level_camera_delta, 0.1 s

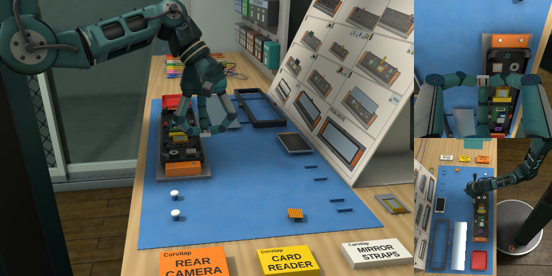R -12 306 707, 1 100 -2, -91 2 40, 18, tips 0 -21 137, 18 10 136, -9 5 135. Base. Camera 370, -1 41 91, 100 2 0

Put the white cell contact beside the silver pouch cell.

R467501518499500501486t500505497i493496496m505498497 B500500500
